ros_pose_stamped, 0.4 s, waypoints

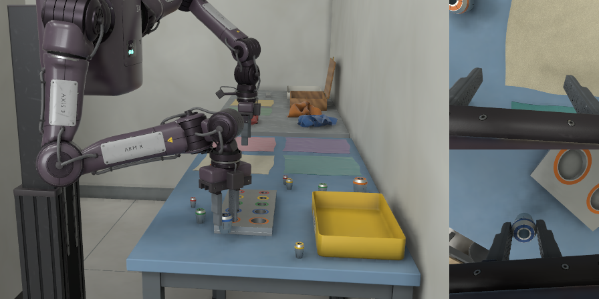R 384 -191 61, 0 0 -100, 72 69 0, 32. L 382 419 112, 0 0 -100, 0 100 0, 110. Base. Camera 516 -1341 493, -11 97 -23, 99 12 0
right_pose: {position: {x: 0.3842, y: -0.1910, z: 0.0609}, orientation: {x: -0.393, y: -0.920, z: 0.002, w: 0.000}}
right_gripper: {position: 0.0320}
left_pose: {position: {x: 0.3821, y: 0.4189, z: 0.1117}, orientation: {x: 0.000, y: -1.000, z: 0.001, w: 0.001}}
left_gripper: {position: 0.1100}
base: {forward: 0.0000, left: 0.0000, turn_left: 0.000}

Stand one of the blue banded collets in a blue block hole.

right_pose: {position: {x: 0.3872, y: -0.0811, z: 0.0662}, orientation: {x: -0.393, y: -0.920, z: 0.002, w: 0.001}}
right_gripper: {position: 0.0233}
left_pose: {position: {x: 0.3822, y: 0.4192, z: 0.1115}, orientation: {x: 0.000, y: -1.000, z: 0.000, w: 0.001}}
base: {forward: -0.0001, left: -0.0002, turn_left: 0.000}
